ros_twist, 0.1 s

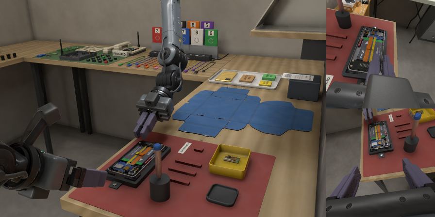R 272 -216 103, -1 82 -57, 100 0 -1, 90. L 241 65 52, 1 -90 -44, -100 -1 0, 10. Base. Camera 641 -583 426, -42 83 -37, 89 45 -2

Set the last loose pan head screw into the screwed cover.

right_twist: {linear: {x: 0.000, y: 0.000, z: 0.000}, angular: {x: 0.00, y: 0.00, z: 0.00}}
right_gripper: {position: 0.090}
left_twist: {linear: {x: 0.001, y: 0.025, z: 0.063}, angular: {x: 0.00, y: 0.00, z: 0.00}}
left_gripper: {position: 0.010}
cmd_vel: {linear: {x: 0.000, y: 0.000}, angular: {z: 0.00}}
